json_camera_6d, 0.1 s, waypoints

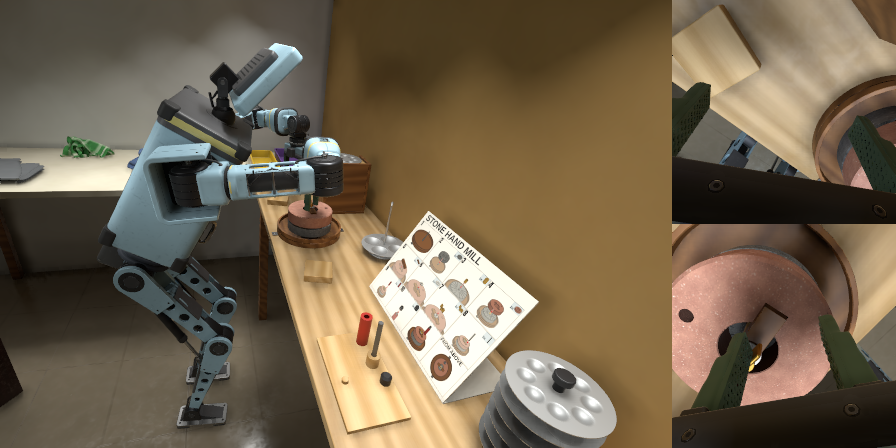R -90 -71 1301, -11 89 45, -41 38 -83, 54. L -173 -219 1517, -11 89 45, 74 37 -56, 110. Base. Camera 1476, 11 -89 -45
{"right": {"position": [-0.090, -0.071, 1.301], "rotation": [0.906, 0.275, -0.323, -0.410, 0.375, -0.831], "gripper": 0.054}, "left": {"position": [-0.173, -0.219, 1.517], "rotation": [0.667, -0.273, 0.693, 0.737, 0.374, -0.562], "gripper": 0.110}, "base": [0.000, 0.000, 0.000]}

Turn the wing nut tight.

{"right": {"position": [-0.102, -0.069, 1.296], "rotation": [0.939, 0.243, -0.242, -0.324, 0.395, -0.860], "gripper": 0.054}, "left": {"position": [-0.172, -0.218, 1.516], "rotation": [0.667, -0.274, 0.693, 0.737, 0.375, -0.562], "gripper": 0.110}, "base": [0.000, 0.000, 0.000]}
